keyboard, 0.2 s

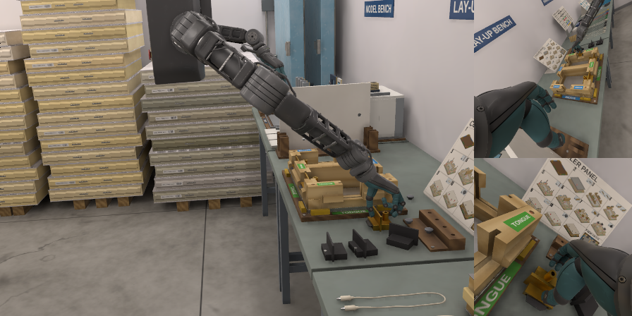R 412 612 1327, -1 100 0, 100 1 2, 50, tips 15 14 124, 24 79 125, 6 79 125, -10 40 66. L 140 312 2056, 0 100 0, -76 0 65, 53, tips 15 -13 124, 23 -80 125, 6 -81 126, -10 -40 66. Base. Camera 657, -2 30 95, 100 6 0

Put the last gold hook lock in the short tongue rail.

R> f3 s1 x3 thumb 1 1 0 index 0 2 0 middle 0 2 0 L> x1
